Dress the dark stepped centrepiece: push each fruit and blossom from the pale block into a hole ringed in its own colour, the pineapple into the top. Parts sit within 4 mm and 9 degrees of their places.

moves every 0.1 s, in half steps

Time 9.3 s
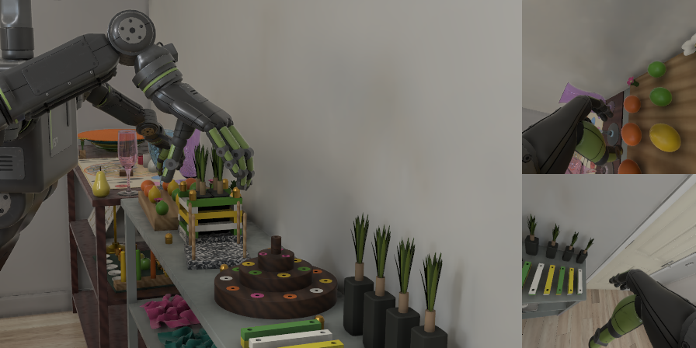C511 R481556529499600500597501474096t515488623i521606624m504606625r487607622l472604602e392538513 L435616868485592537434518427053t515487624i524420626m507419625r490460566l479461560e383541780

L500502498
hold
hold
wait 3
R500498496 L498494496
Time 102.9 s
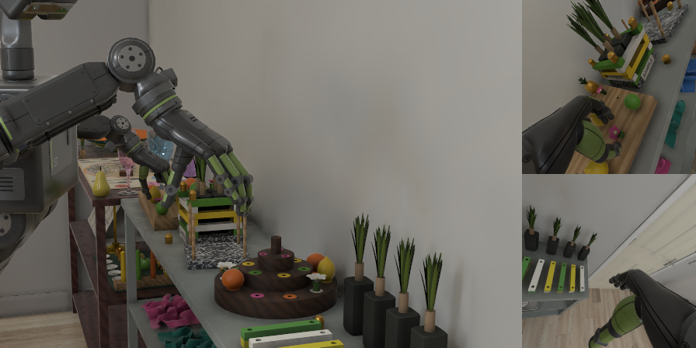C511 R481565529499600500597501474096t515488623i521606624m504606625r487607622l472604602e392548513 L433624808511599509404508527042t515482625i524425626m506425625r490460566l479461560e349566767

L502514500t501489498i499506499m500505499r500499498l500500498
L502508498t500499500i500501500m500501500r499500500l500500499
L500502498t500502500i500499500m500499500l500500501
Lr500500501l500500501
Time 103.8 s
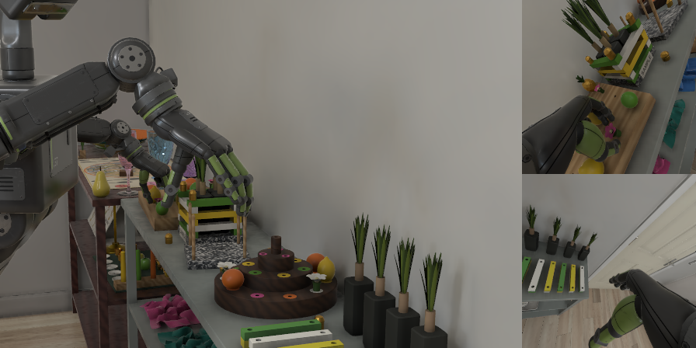C511 R481565529499600500597501474096t515488623i521606624m504606625r487607622l472604602e392548513 L433627808511599509404508526031t515476624i524430626m506430625r490460566l479461560e349567767

Lt500496500i500505500m500505500
Lt500496500i500505500m500505500
Lt500496500i500505500m500505500
Lt500496500i500506500m500505500
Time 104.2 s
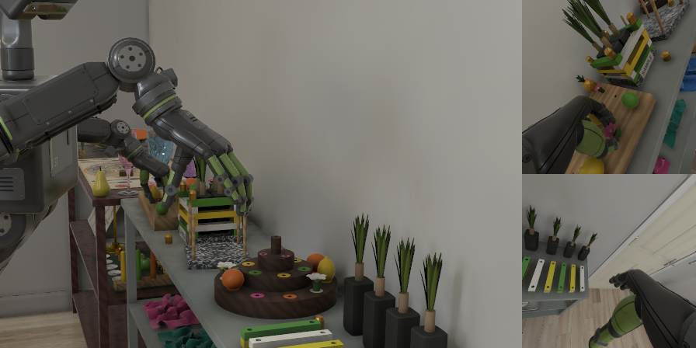C511 R481565529499600500597501474096t515488623i521606624m504606625r487607622l472604602e392548513 L433627808511599509404508526022t515472624i524436626m506435625r490460566l479461560e349567767

Lt500501500i500506500m500499500
Lt500499500i500502500m500501500
Lt500493499i499503499m500504499r500500499l500500499
Lt501487497i499504498m500508498r500500497l500500497
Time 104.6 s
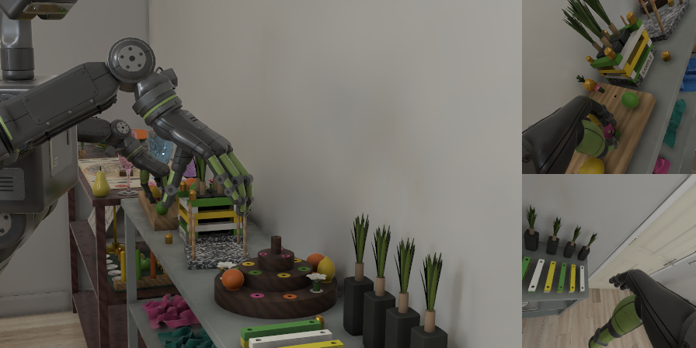C511 R481565529499600500597501474096t515488623i521606624m504606625r487607622l472604602e392548513 L433627808511599509404508526017t515470625i524440625m506437625r490460566l479461559e349567767

Lt500497500i500504500m500505500r499500500l501500500
Lt500497499i500501500m500502499r500500501l500500501
L502490500t500491497i500503499m499504498r500500499l500500499
L502480500t501484495i499505498m499506497r500500497
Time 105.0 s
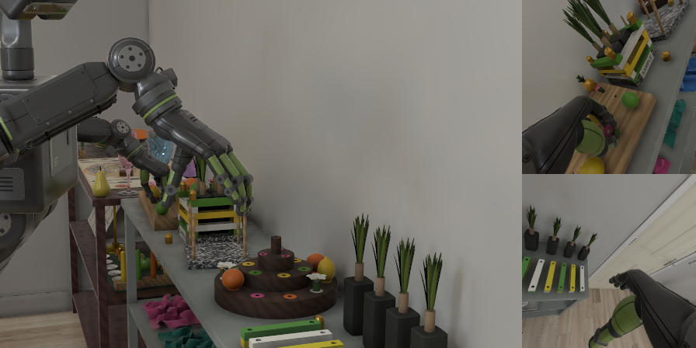C511 R481565529499600500597501474096t515488623i521606624m504606625r487607622l472604602e392548513 L433627808511599509404508526012t516468624i523443625m506439625r490460565l478461559e349566767

L502468498i499505498m499507497l501499497
L502458496i499506498m500508496r500500497l501499497
L502442490m500509496r500500497
L504430476t500488496l500500498
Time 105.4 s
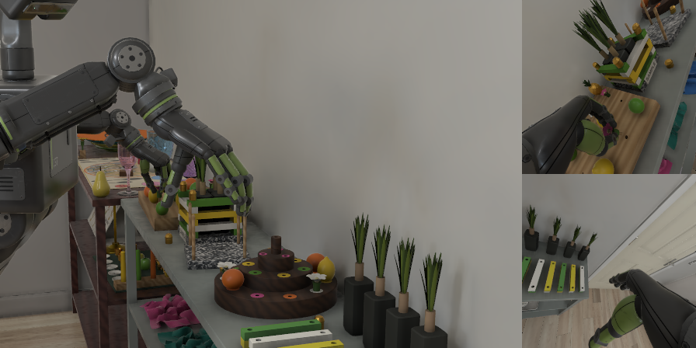C511 R481565529499600500597501474096t515488623i521606624m504606625r487607622l472604602e392548513 L433618807511599510404508526009t516466624i524444624m506439625r490460561l479460555e347563767

L507422454r500499497l500500498e476478488
L511418434
L513424420r500499497l500499498
L517432414
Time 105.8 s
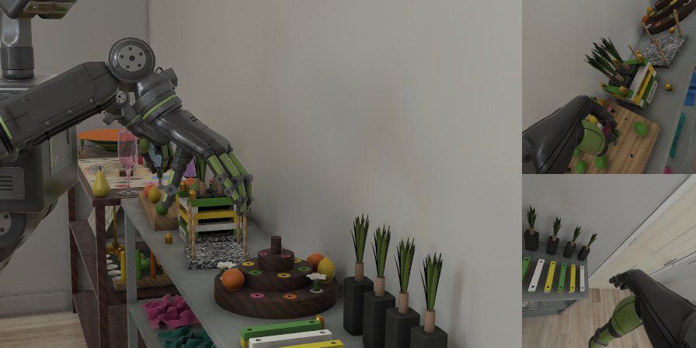C511 R481565529499600500597501474096t515488623i521606624m504606625r487607622l472604602e392548513 L435601795511599510404508526009t516466624i524444624m506439625r490459558l478460553e342557764

L522436410
L524442408t499487496r500499499l500499499
L526444406
L530448408e508482508
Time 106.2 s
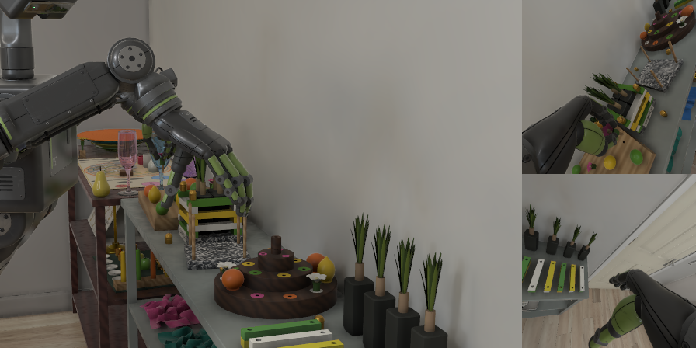C511 R481565529499600500597501474096t515488623i521606624m504606625r487607622l472604602e392548513 L439590778511599510404508526009t516466624i524445624m506439625r490458557l478459552e340550763

L536448407i499504499r499499499
L542450411
L553454417
L565458423
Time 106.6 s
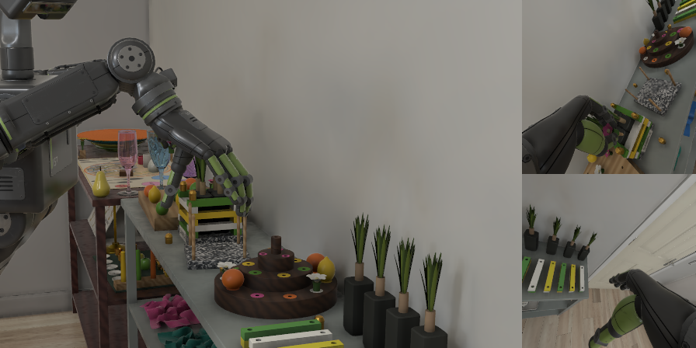C511 R481565529499600500597501474096t515488623i521606624m504606625r487607622l472604602e392548513 L448578756511599511404508526009t516466624i523445625m506439625r489457556l478458551e348545768

L575466427
L581476429
L581488425
L577500421
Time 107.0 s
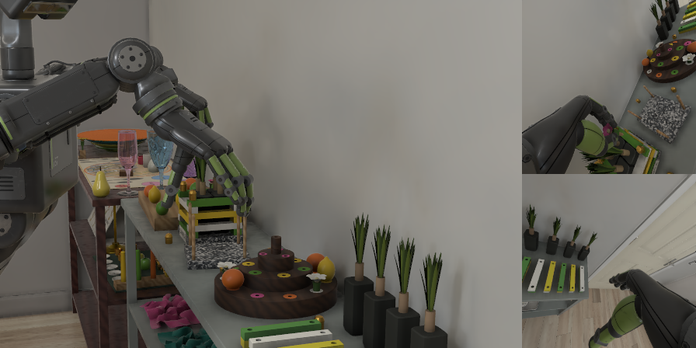C511 R481565529499600500597501474096t515488623i521606624m504606625r487607622l472604602e392548513 L465572740511599510404508526009t516466624i523445625m506439625r489457556l478458551e373543779

L567508415
L560512409
L550516403
L542518399e636528478
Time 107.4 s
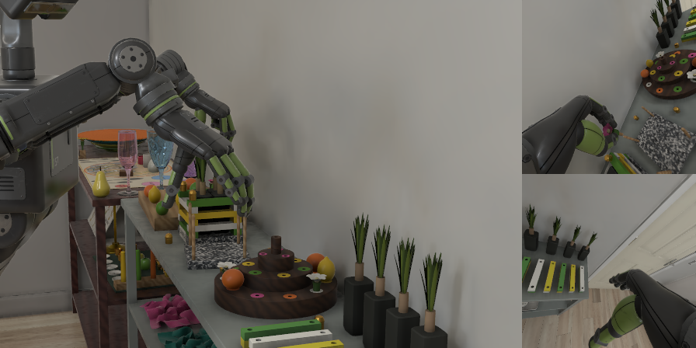C511 R481565529499600500597501474096t515488623i521606624m504606625r487607622l472604602e392548513 L479575721511599510404508526009t516466624i523445625m506439625r489457556l478458551e403548780

L536520397e633524462
L534520397e625524454
L530522396e619522442
L528522396
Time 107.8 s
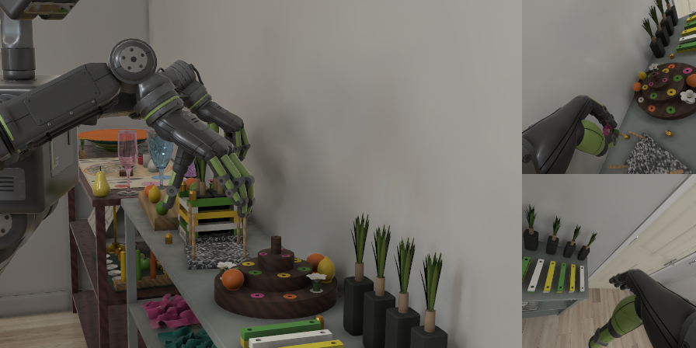C511 R481565529499600500597501474096t515488623i521606624m504606625r487607622l472604602e392548513 L487580699511599510404508526009t516466624i523445625m506439625r489457556l478458551e430554770

L526522396
L522526394
L522526396
L520528398500502498500
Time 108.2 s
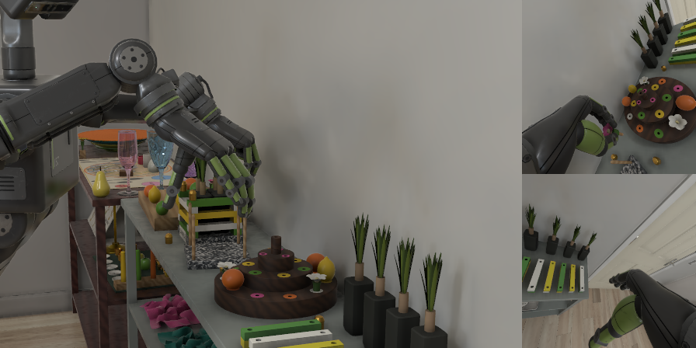C511 R481565529499600500597501474096t515488623i521606624m504606625r487607622l472604602e392548513 L492584679511599510404508526009t516466624i523445625m506439625r489457556l478458551e451558752

L520530398
L520532398e552516407
L518534400e544512405
L518534402e536512407
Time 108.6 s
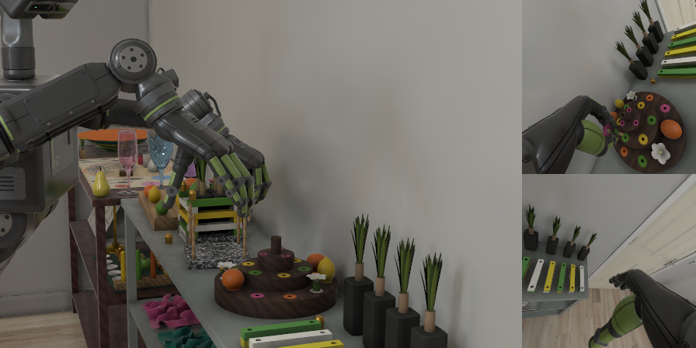C511 R481565529499600500597501474096t515488623i521606624m504606625r487607622l472604602e392548513 L498592654511599510404508526009t516466624i523445625m506439625r489457556l478458551e463562731

L516540402
L516546406
L513552418
L509556430
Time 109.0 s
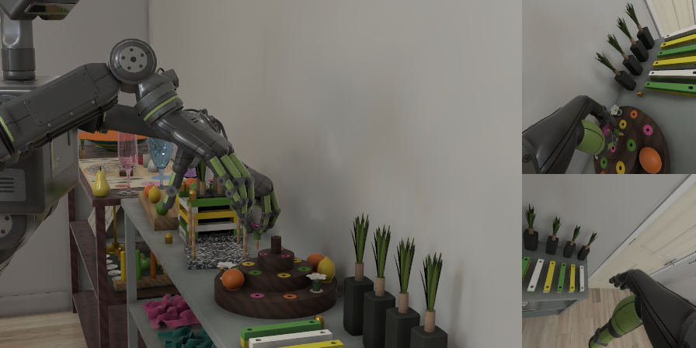C511 R481565528499600500597501474096t515488623i521606624m504606625r487607622l472604602e392548513 L502603634511599510404508526009t516466624i523445625m506439625r489457556l478458551e467567712

L505554454
L502550476
L500538492
L498528500e496510496
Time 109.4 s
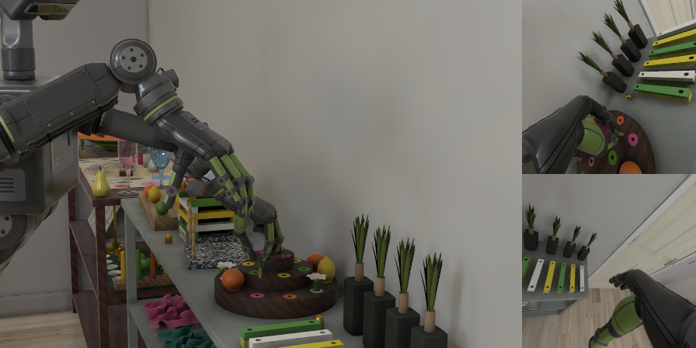C511 R481565529499600500597501474096t515488623i521606624m504606625r487607622l472604602e392548513 L503613627511599510404508527009t516466624i523445625m506439625r489457556l478458551e466573705

L498518502
L498510504
L498504502
hold
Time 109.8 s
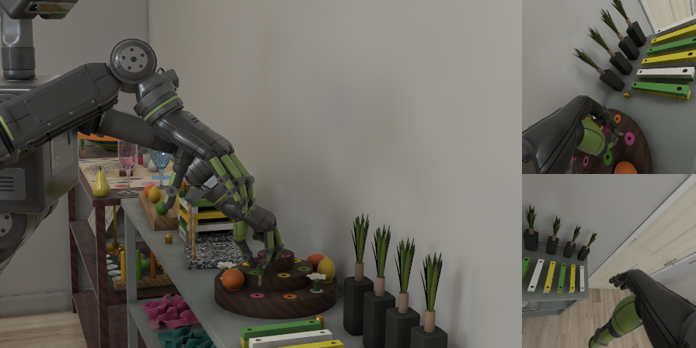C511 R481565529499600500597501474096t515488623i521606624m504606625r487607622l472604602e392548513 L503617626511599510404508526009t516466624i523445625m506439625r489457556l478458551e466573705

hold
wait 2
L496496504
hold
L496496504
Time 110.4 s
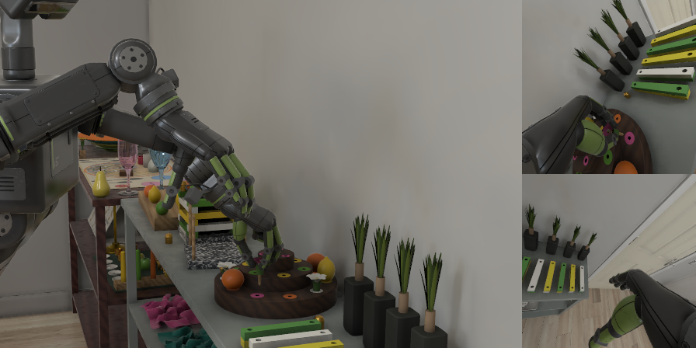C511 R481565529499600500597501474096t515488623i521606624m504606625r487607622l472604602e392548513 L503616627511599510404508527009t516466624i523445625m506439625r489457556l478458551e466573706

hold
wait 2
L498502502
L496506502
L496508502
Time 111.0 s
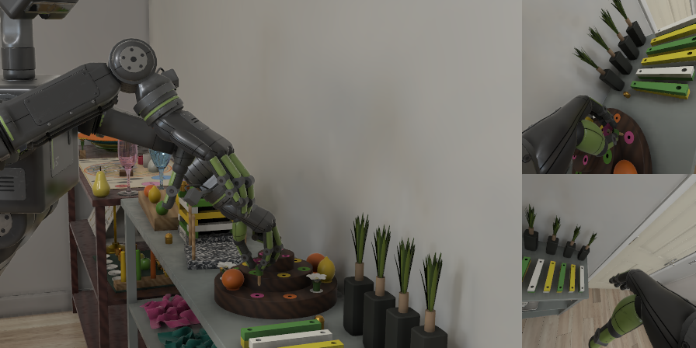C511 R481565529499600500597501474096t515488623i521606624m504606625r487607622l472604602e392548513 L503617627511599510404508527009t516466624i523445625m506439625r489457556l478458551e466574706

L496508502
L496510504
L496510504
L498510502
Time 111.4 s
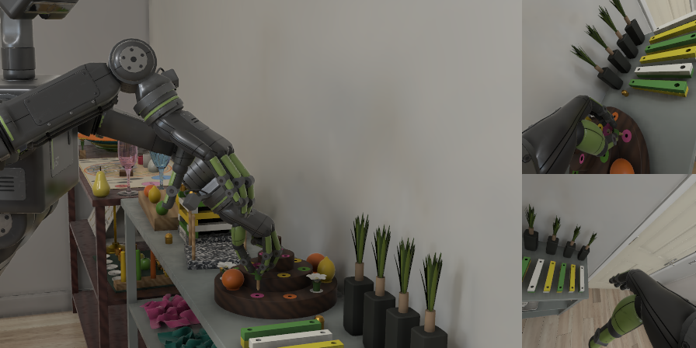C511 R481565529499600500597501474096t515488623i521606624m504606625r487607622l472604602e392548513 L502619627511599510404509527009t516466624i523445625m506439625r489457556l478458551e465575706

L498510502
L498510502
L498508502t499488496i499505498m500509496
L498508502
